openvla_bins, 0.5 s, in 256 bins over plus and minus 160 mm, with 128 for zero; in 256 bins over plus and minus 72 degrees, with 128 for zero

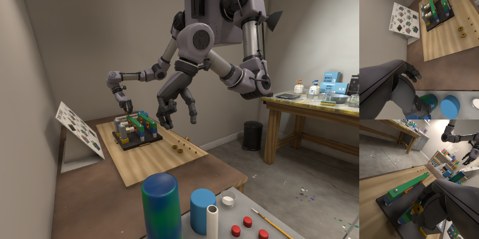R -351 -54 1171, 6 94 32, 77 16 -62, 21, tips 14 28 124, 22 65 125, 5 63 125, -12 43 56, -28 40 51. L 2 8 498, 22 98 -3, 85 -20 -48, 65, tips 15 -7 125, 24 -86 125, 5 -87 125, -11 -40 66, -27 -37 60. Base. Camera 466, -5 -95 -32

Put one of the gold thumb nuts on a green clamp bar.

128 133 130 128 129 128 16 128 128 128 128 128 128 128 128 128 128 128 128 128 128 128 128 128 128 128 128 128 172 128 128 128 128 128 128 128 128 128 128 128 128 128 128 128 128 128 128
